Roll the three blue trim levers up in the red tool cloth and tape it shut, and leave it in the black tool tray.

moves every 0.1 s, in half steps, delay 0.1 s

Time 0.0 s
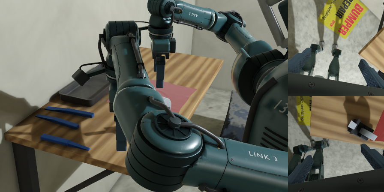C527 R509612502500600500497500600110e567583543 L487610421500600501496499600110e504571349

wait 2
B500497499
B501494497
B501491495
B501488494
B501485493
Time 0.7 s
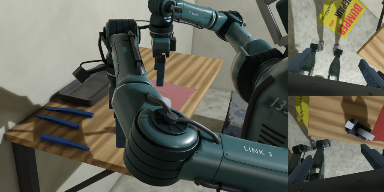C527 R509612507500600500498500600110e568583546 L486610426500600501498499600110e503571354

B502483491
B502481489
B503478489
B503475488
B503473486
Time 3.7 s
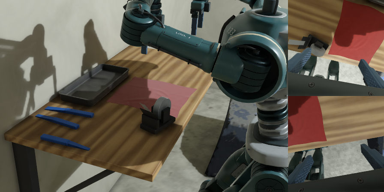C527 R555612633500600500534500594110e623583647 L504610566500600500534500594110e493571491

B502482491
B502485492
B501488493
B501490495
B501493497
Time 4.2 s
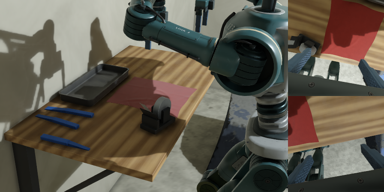C527 R561612643500600500537500593110e630583656 L508610578500600500537500593110e495571504

B500496498
hold
hold
hold
hold
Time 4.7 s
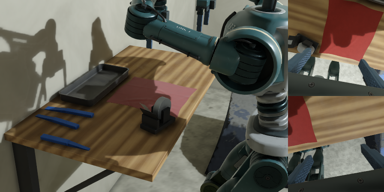C527 R562612644500600500538500593110e631583657 L509610579500600501538499593110e495571507

hold
hold
R491538469500536500460 L462526484500498500460
R481576441500570500460e487502506 L427550469500498500460
R476588430500582500460e479498507 L412560460500498500460
R478590429500584500460e465492509 L411560461500496500460
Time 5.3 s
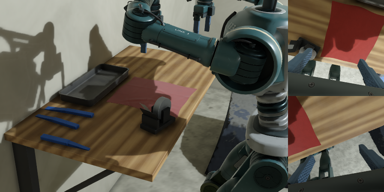C527 R559623636500600501566500575093e629583658 L498617575500600501537499593097e491576499

R478588431498584501460e454488509 L414558464500496500460
R478588429498584501462e439488511 L414560464500496500460
R475588428500584500500e422484512 L413560462500496500468
R475588428500584500500e407494508 L413558462
R478590429499584503500 L413558462498498501500
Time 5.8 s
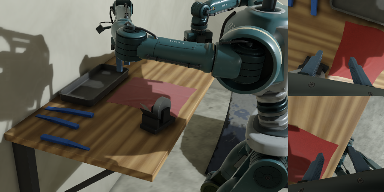C527 R553648617501600501600499506048e609580661 L474634564501600501533499594052e488585490

R478582435499578503500 L414558464499496503500
R487550460498548501500 L414558464501496502500
R494518485500518500500 L412560464500496500500
L414558464
L422554467501498502500e502518519
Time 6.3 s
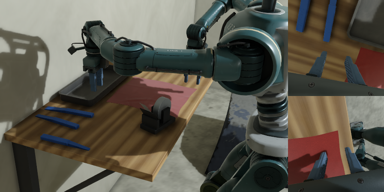C527 R549662606500600500592500461042e595582660 L453648555500600500530500595042e488592488

L449534479501498502500e504510514
hold
L501498502
hold
L498506501
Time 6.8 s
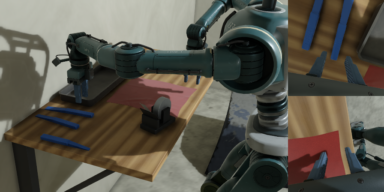C527 R549662606500600500592500462042e595581660 L442656550500600500529500596042e488595491

L497536503
L497568503500502500500
L497566503
L499548503
L498536501
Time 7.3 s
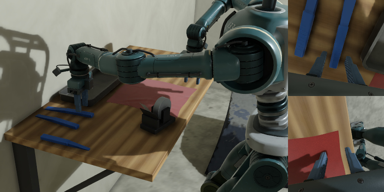C527 R549662606500600500592500462042e595581660 L441667551500600500530500595042e490601494

L498526501
L501516502
hold
hold
hold
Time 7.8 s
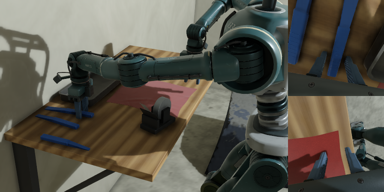C527 R549661606500600500592500462042e595581660 L441673551500600500530500595042e491604496

L499504498
L499506498
L500508500
R500500500
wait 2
L499504498
L499500498
L499496498
L500492500500500500460
L500494500500500500460
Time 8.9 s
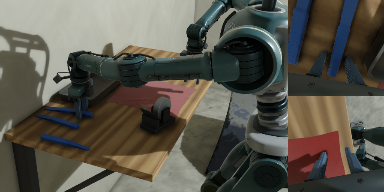C527 R549661606500600500592500462042e595581660 L441673551500600500530500595042e491604495

L500498500500500500460
hold
hold
hold
hold
hold
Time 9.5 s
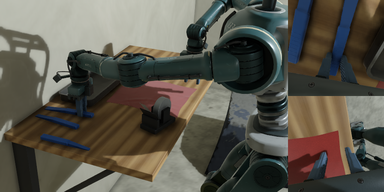C527 R549661606500600500592500462042e595581660 L441672551500600500530500595021e491604495

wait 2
L502494499
L503464501
L504432505500504500500e489458490
L527432521500524500500e492462491
L551450537500548500500e495472493
L574476553500568500500
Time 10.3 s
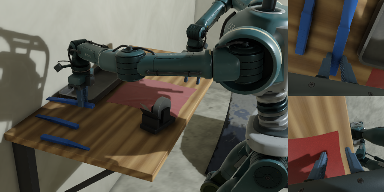C527 R549661606500600500592500462042e595581660 L445660554500600500542500591021e489596492

L587492564499580498500
L594500570499584498500
L593502568500584500500
L593500566500584500500
L593500566500584500500e516496546
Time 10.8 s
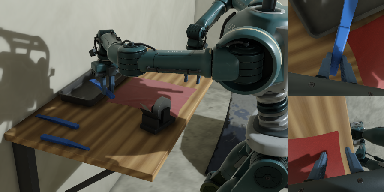C527 R549661606500600500592500462042e595581660 L467658570500600500590500544021e490597498

L591500567500584500500e520494555
L588502566499582498500e525500557
L572520554501566497500e524510549
L548534536502546499500
L525526517502524499500
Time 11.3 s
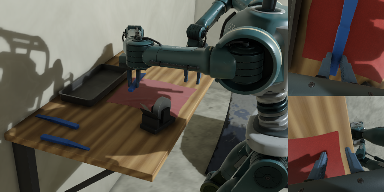C527 R549661606500600500592500462042e595581660 L490659587500600500596500471021e496597512

hold
hold
hold
L487514506
L476528510
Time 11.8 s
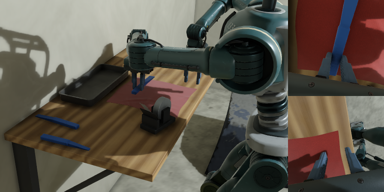C527 R549661606500600500592500462042e595581660 L493663589500600500592500461021e497599514

L476532510
L482528508
L491524504
L498518501501500502510
L500510500500500500509
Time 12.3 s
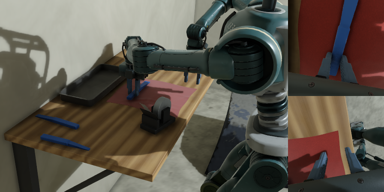C527 R549661606500600500592500462042e595581660 L488671592500600500592500461022e500603518

hold
hold
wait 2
L499494498500500500512
L494466492501496502500
L485442480501490502500
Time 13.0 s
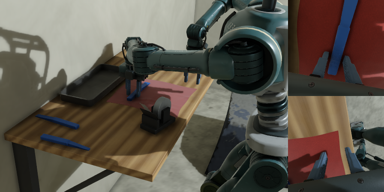C527 R549661606500600500592500462042e595581660 L488669591500600500593500463042e499602517

L463452451503474503500
L441476421507456501500e454480411
L431490408508448503500
L433494407508448503500
L433494407508448503500
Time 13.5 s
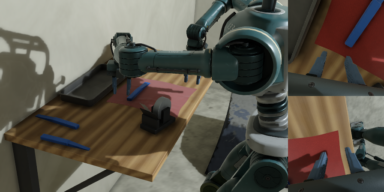C527 R549661606500600500592500462042e595581660 L475661573496600505600504495042e491598500

L432494405508448503500
L432494405508450503500
L433494407508450503500e498492416
L433494407506448504500e503490422
L430492406506448504500e507492427
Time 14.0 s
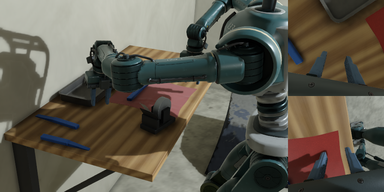C527 R549661606500600500592500462042e595581660 L455659545489599510588505548042e488597469

L430492406508450503500e510494432
L430494406508450503500
L429494404508448503500
L431494404508448503500
L432494405506450504500
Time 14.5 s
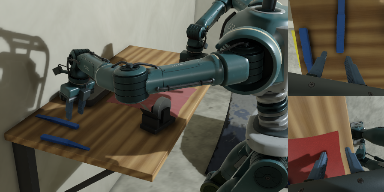C527 R549661606500600500592500462042e595581660 L436657518481598510555502584042e491596453

L435494411506452504500
L461496445503470503500
L487498481501490502500
Le498490501
hold
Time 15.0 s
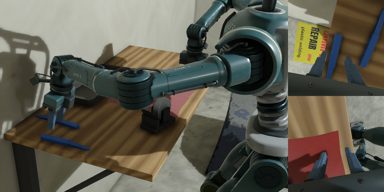C527 R549661606500600500592500462042e595581660 L427656506477597508534500594042e493596448

hold
L486530504
L476556506500502500500
L478556505
L485542505
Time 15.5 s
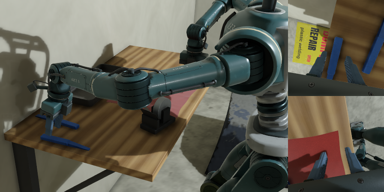C527 R549661606500600500592500462042e595581660 L424664506477597508534500594042e492598452

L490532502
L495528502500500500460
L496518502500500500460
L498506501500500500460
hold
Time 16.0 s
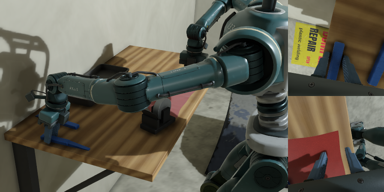C527 R549661606500600500592500462042e595581660 L422671507477597508535500594027e491602456

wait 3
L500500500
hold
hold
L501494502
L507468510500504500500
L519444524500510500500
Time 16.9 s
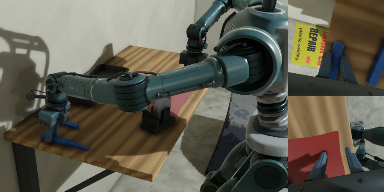C527 R549661606500600500592500462042e595581660 L422669508477597508536500593021e491601455

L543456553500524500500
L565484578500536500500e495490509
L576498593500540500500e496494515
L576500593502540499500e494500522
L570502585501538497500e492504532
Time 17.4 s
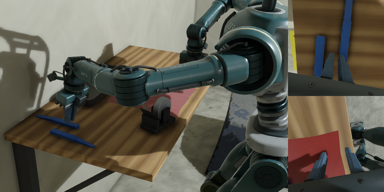C527 R549661606500600500592500462042e595581660 L437663526480597514559501580006e490599456

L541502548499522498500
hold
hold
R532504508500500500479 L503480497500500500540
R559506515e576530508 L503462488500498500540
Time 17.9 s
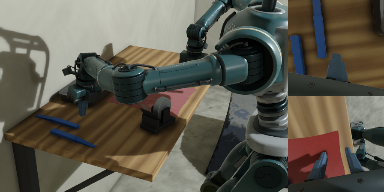C527 R552662607500600500592500462039e598582660 L444662535483597516570500571002e490598460

R546504510e562526508 L480466459500484500540
R517502504 L452482425500468500500
L434496409502460499500
L437500412502462499500
L462500444500476500500
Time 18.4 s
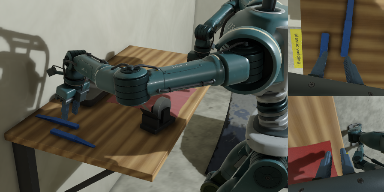C527 R557662608500600500592500462021e606585661 L434657518480597513551499586042e491596453

L487498481
hold
hold
L493530503500502500500
L485558506500504500500
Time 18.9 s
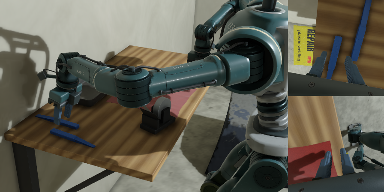C527 R558662608500600500592500462021e606585661 L431657514479597511546500589042e492596451

L485560506e496522521
L489540505e496512517
L493532505e498510514
L495528502500500500460
L495516504501500502460
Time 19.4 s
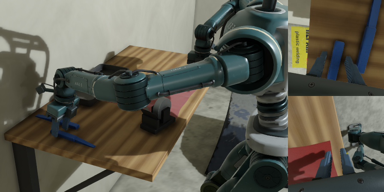C527 R558662608500600500592500462021e606585661 L428670515479597512547500588042e491601456

L498506501501500502460
hold
hold
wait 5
L502494504
L507468512500504500500
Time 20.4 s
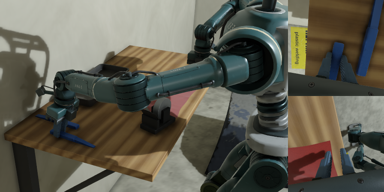C527 R558662608500600500592500462021e606585661 L427671515478597512547500588021e491602456

L520444526500512500500
L546454554499524498500
L569484581499536498500
L577498595500542500500e490498533
L579500596500542500500e491500539
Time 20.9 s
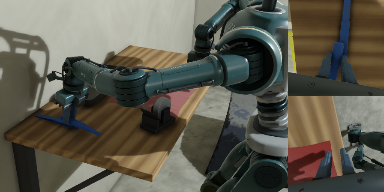C527 R558662608500600500592500462021e606585661 L436663527481597515562500579021e490599458

L579500594500542500500e492502545
L581502595500542500500e492502552
L580500593500542500500
L580498593499542498500
L580500593501542497500
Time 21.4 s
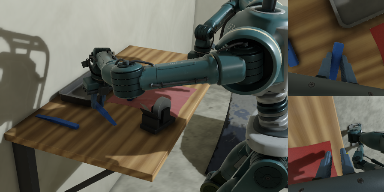C527 R558663608500600500592500462021e606586661 L458663553488597521587501548021e488600470

L579500594502540499500
L579500594500542500500e507500580
L578498592500542500500e512498582
L580498593502542499500e517500584
L580500593502542499500
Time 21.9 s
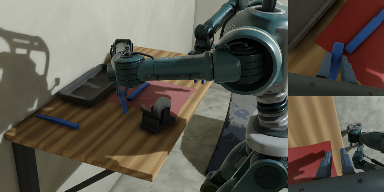C527 R558662608500600500592500462021e606585661 L479663579498597524599500511021e489601491

L579500594501540502500
L580498593500540500500
L579498590500542500500
L575500585502540499500
L545500552502522499500
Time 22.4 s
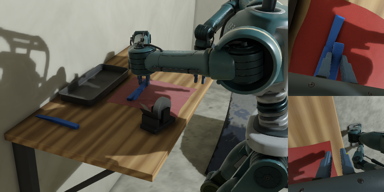C527 R558662608500600500592500462021e606585661 L502663605507597523596499471021e499603517

L515500520501508502500
hold
hold
L499498498
hold
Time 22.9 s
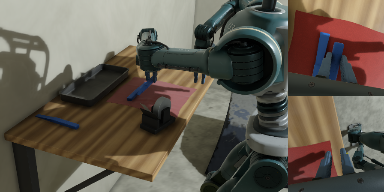C527 R558662608500600500592500462021e606585661 L507663612509597522592500461021e504603524

L494510501
L483530505
L482538508
L488530507
L493518503500500500510e507504506
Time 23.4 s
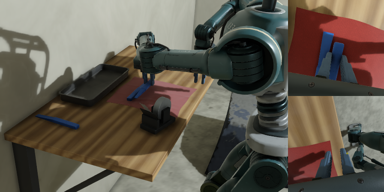C527 R558662608500600500592500462021e606585661 L504669613510597522592500461021e507607526

L498506501500500500509e501496502
L500504500
hold
hold
hold
L494484496500498500512
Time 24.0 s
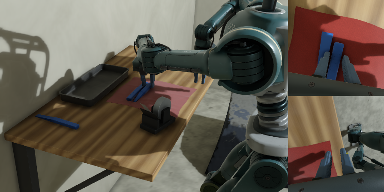C527 R558662608500600500592500462021e606586661 L504670613509597522592500461030e507606527

L488452488499494498500
L469444465497482499500
L443466435493466499500
L424488416492454497500e451484428
L418494409492452497500e455488422
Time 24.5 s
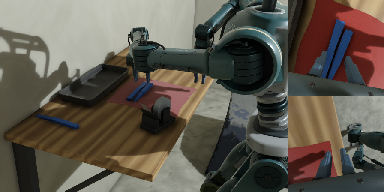C527 R558662608500600500592500462021e606586661 L495661603506598521598498479042e500602519

L420494408491452495500e462490425
L420496408491452495500e470490426
L418496409490452498500e475488434
L421496410490454498500e482492438
L421494410492454497500e484492444
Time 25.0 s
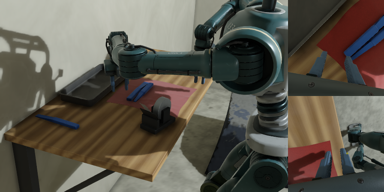C527 R558662608500600500592500462021e606585661 L471659575501599514596495529042e489598495

L421494410492452497500e488492444
L420496408490452498500e492494451
L420496408490452498500e494490457
L421494410492454497500
L421494410492452497500
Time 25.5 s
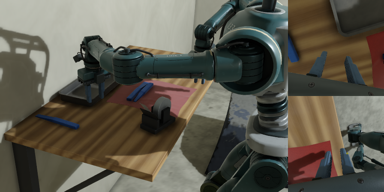C527 R558662608500600500592500462021e606586661 L449658550499600507573496568042e487596482

L421494410490452498500
L421494410490454498500
L441496430493464499500
L473498468
L495500493498496501500
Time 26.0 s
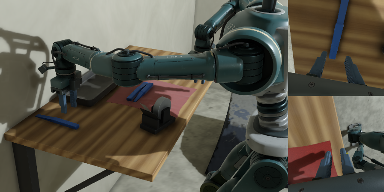C527 R558662608500600500592500462021e606586661 L433656530500600500545500589042e487596479

L501500502
hold
L498518501
L498546501500502500500e502518510
L497560499e503522512
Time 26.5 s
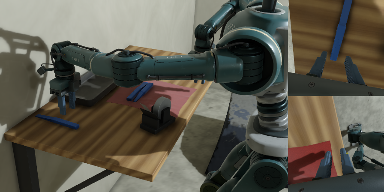C527 R558662608500600500592500462021e606586661 L433659531500600500545500589042e487596480

L497550499
L500540500
L498530501501502502500
L500522500501502502460
L500510500500500500460
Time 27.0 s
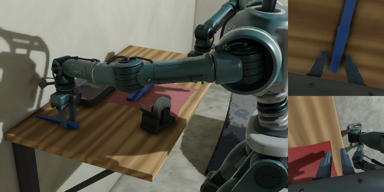C527 R558662608500600500592500462021e606586661 L432672530500600500546500589037e488602482

L500502500500500500464
hold
hold
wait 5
L500482500
L501450502
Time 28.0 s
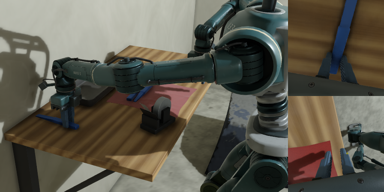C527 R558662608500600500592500462021e606586661 L432672530500600500546500589021e488602482

L514432511500508500500
L539438529500522500500
L562460547500536500500e498476486
L580482559499548498500e499484498
L591496567499554498500e500496511
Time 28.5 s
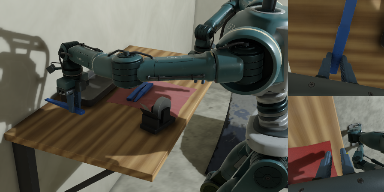C527 R558662608500600500592500462021e606586661 L440658536499600500559501581021e487596478

L590500570501554497500e501502522
L590500570501554497500e502500525
L589502568500554500500e503500531
L592500569500556500500e504502544
L590498570500554500500e507500550
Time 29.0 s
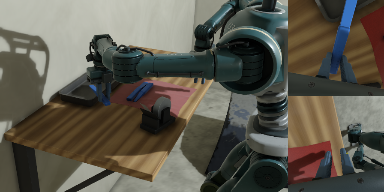C527 R558663608500600500592500462021e606586661 L467658557500600500593500536021e488595487

L590500570502554499500e509500555
L589500568501554497500
L592500569499554498500
L592500569500554500500
L577510560502548499500
